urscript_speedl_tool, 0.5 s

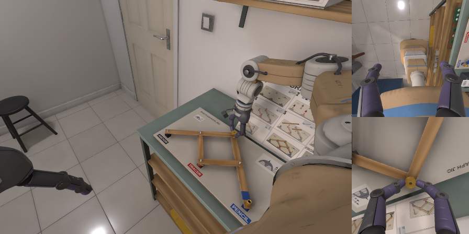R 262 569 526, 0 100 0, -24 0 97, 20, tips 0 -18 146, 0 19 146. L -211 286 87, 0 100 -1, 76 0 65, 126, tips 0 75 146, 0 -74 147. Base. Head -40 42. Camera 637, 0 67 74, 100 0 0

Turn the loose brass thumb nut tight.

speedl(in_tool([0.000, 0.001, 0.000, 0.00, 0.01, 1.57]), a=5) # right
rq_move(243) # right
set_thumb([0.000, 0.000, 0.000]) # right
set_index([0.000, 0.000, 0.000]) # right
speedl(in_tool([0.000, 0.000, 0.000, 0.00, 0.00, 0.00]), a=5) # left
rq_move(0) # left
set_thumb([0.000, 0.000, 0.000]) # left
set_index([0.000, 0.000, 0.000]) # left
set_base([0.000, 0.000, 0.000])
set_head([0.00, 0.00])
